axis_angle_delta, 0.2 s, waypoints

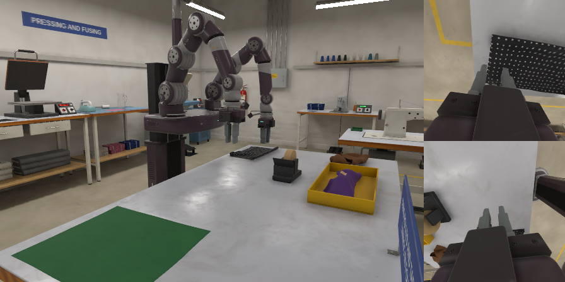R 372 -212 981, 0 0 -100, -100 0 0, 20. L 340 232 903, 0 -2 -100, -6 -100 2, 34. Base. Camera 910 -1234 1195, -52 84 -19, 85 52 0

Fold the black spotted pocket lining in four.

right position: 0.0 0.0 0.0; rotation: 0.02 -0.98 -0.19 0.1
left position: 0.0 0.1 -2.9; rotation: -0.22 -0.12 -0.97 0.2
base: 0.0 0.0 0.0
